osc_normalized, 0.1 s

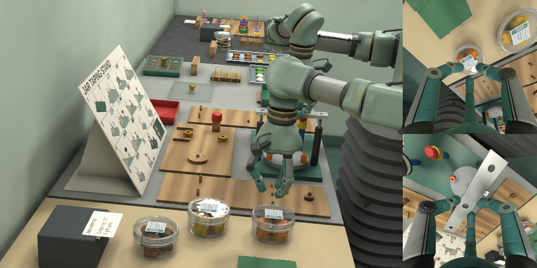R 384 -32 947, 0 0 -100, 8 100 0, 32, tips 0 -28 147, 17 13 145, -17 13 145. L 472 330 904, 0 0 -100, 99 -11 0, 28, tips 0 22 147, 19 -11 146, -19 -11 146. Base. Camera 651 1430 1462, -2 -93 -38, -100 0 6

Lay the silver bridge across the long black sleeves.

[0.003, -0.002, -0.004, 0.000, 0.000, 0.000, 0.76, 0.000, 0.000, 0.000, 0.000, 0.000, 0.000, 0.000, 0.000, 0.000, 0.000, 0.000, 0.000, 0.000, 0.000, 0.000, 0.61, 0.000, 0.000, 0.000, 0.000, 0.000, 0.000, 0.000, 0.000, 0.000, 0.000, 0.000, 0.000]
